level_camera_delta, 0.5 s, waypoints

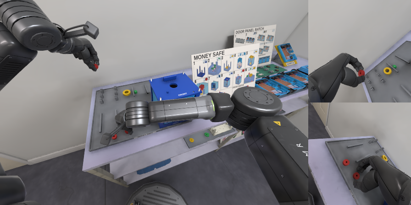R -139 435 239, 0 100 0, -73 0 68, 34, tips 15 23 124, 24 71 126, 6 71 125, -10 40 66, -22 39 60. L -251 199 404, -4 97 25, 14 26 -96, 17, tips 15 -31 125, 23 -62 125, 6 -64 125, -10 -43 56, -22 -42 51. Base. Head 12 38. Camera 470, -2 73 68, 100 3 0

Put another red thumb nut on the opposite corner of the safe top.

R500510500500500500496t500503500i500496500m500497500r500500500l500500500 L500499500500500500485t501490497i499504499m500506497r500500500l500500500 B500500500
